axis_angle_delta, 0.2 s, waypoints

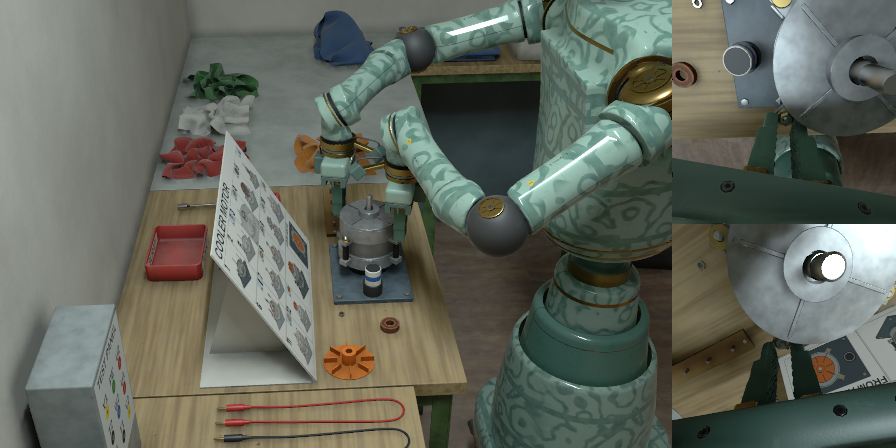R 540 -27 114, -1 1 -100, 26 96 1, 14. L 432 74 114, 0 -1 -100, -27 -96 1, 14. Base. Camera 634 1358 946, -5 -84 -53, -100 7 -1

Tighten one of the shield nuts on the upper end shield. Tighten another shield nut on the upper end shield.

right position: 0.0 0.0 0.0; rotation: 0.06 -0.02 -1.00 0.4
left position: 0.0 0.0 0.0; rotation: -0.09 0.10 -0.99 0.2
base: 0.0 0.0 0.0
